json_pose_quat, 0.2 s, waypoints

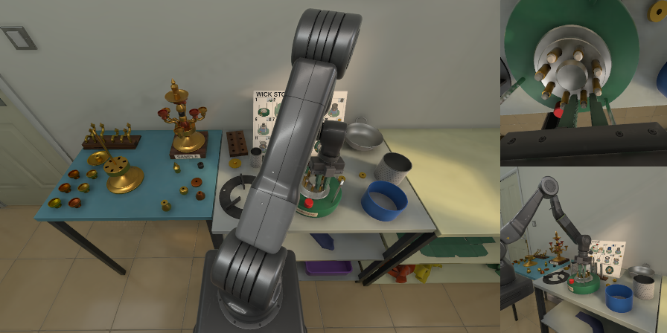R 429 -270 886, -21 0 -98, 2 -100 -1, 18. Base. Head 0 48. Camera -89 -2 1575, 67 0 -75, 0 -100 0
{"arm": {"position": [0.429, -0.270, 0.886], "rotation": [0.002, -0.994, -0.011, 0.105], "gripper": 0.018}, "base": [0.000, 0.000, 0.000], "head": [0.001, 0.839]}

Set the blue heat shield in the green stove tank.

{"arm": {"position": [0.428, -0.278, 0.915], "rotation": [-0.002, -0.995, -0.006, 0.101], "gripper": 0.030}}
